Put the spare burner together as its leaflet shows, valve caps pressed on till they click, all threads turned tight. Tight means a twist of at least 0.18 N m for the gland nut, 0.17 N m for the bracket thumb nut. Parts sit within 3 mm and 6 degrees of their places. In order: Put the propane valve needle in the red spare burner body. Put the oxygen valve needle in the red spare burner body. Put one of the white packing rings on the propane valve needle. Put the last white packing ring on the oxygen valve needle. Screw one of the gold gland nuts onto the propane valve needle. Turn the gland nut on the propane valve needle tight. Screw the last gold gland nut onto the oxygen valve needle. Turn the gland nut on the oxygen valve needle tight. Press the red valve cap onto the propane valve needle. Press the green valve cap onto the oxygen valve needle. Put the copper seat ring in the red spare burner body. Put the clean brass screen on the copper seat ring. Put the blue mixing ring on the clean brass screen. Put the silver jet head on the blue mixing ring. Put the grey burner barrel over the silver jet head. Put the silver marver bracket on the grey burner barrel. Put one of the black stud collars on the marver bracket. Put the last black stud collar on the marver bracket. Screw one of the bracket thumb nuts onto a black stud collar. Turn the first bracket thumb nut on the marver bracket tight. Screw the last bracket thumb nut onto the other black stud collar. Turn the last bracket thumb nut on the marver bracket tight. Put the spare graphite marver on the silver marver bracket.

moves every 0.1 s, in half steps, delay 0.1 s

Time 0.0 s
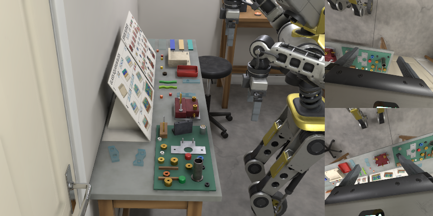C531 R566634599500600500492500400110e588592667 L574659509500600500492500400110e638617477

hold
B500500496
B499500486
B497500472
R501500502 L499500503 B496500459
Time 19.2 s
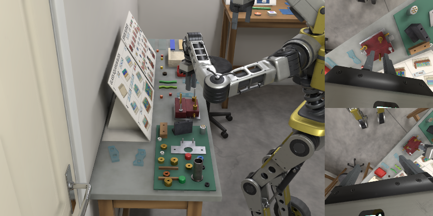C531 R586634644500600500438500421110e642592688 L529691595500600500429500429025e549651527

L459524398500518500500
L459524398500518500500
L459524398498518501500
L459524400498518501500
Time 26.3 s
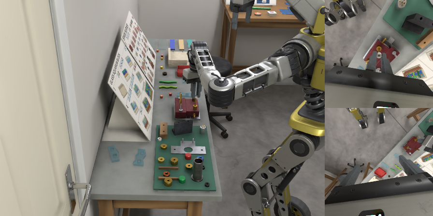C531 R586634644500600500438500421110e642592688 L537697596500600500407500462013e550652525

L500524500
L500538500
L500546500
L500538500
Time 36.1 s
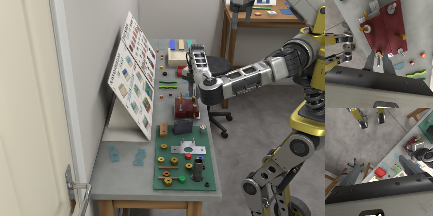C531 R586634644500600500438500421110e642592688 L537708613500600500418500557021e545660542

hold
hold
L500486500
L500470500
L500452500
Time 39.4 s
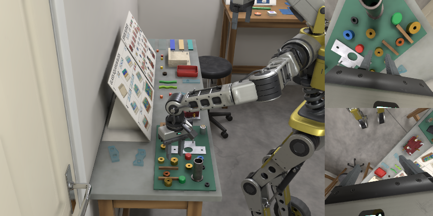C531 R586634644500600500438500421110e642592688 L513712513500600500411500454036e578631498

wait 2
L501506502
L501516502
L501526502
L500530500
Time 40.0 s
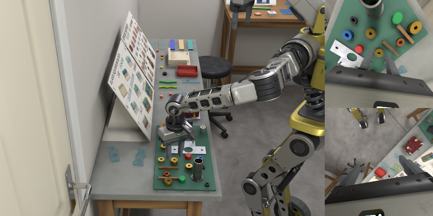C531 R586634644500600500438500421110e642592688 L513714513500600500411500455036e578632498

L500526500
L500518500
L500510500
hold
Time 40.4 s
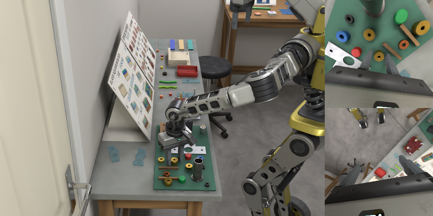C531 R586634644500600500438500421110e642592688 L513719513500600500411500455036e576633499

hold
L500498500500500500464
hold
hold
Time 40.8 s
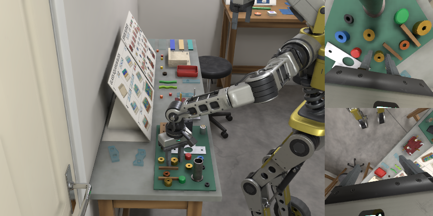C531 R586634644500600500438500421110e642592688 L513719513500600500411500455026e576633499

hold
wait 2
L500486500500498500500
L502472506
L508456527500492500500
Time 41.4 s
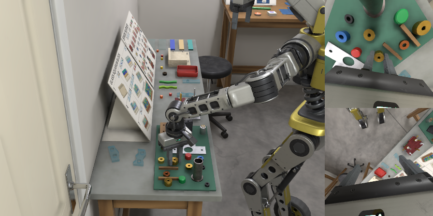C531 R586634644500600500438500421110e642592688 L513716513500600500411500454026e577632499

L514448553500486500500
L520452576500482500500
L526462591500480500500
L528468596500478500500e493510503
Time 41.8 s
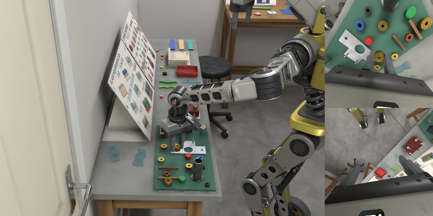C531 R586634644500600500438500421110e641592688 L516707526500600500417500445026e579630498

L529470598502478499500
L529468598502478499500
L529468598499478498500
L528470596499478498500
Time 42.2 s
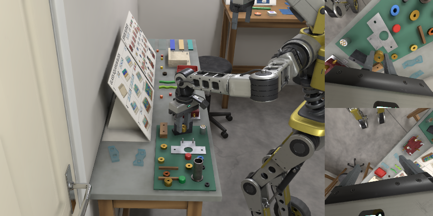C531 R586634644500600500438500421110e642592688 L523700546500600500427499432026e575634500

L528470596502478499500
L529468598502478499500
L529468598500478500500
L529470598500478500500
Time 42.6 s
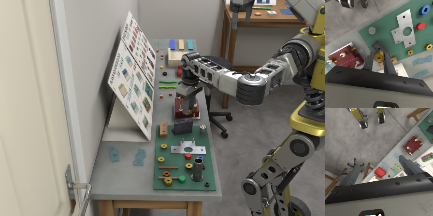C531 R586634644500600500438500421110e642592688 L529694567500600500439500421026e564641507

L528470596500478500500
L526472591500480500500e443532569
L523476581502482499500
L517486562502488499500
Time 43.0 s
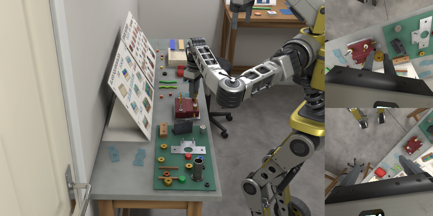C531 R586634644500600500438500421110e641592688 L534687587499600500452499412026e552649521

L514500542499494498500
L507508523
L503508507
L500506500
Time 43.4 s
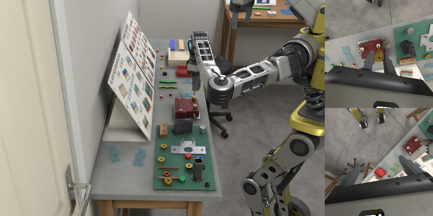C531 R586634644500600500438500421110e641592688 L537687595500600499456500410026e549651527

hold
L500500500
hold
hold
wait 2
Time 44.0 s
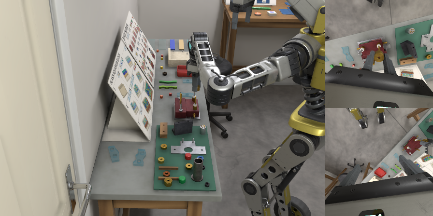C531 R586634644500600500438500421110e642592688 L537688595500600500455500410026e549651527

L500508500
L500520500
L499536498
L497546499
L497542499
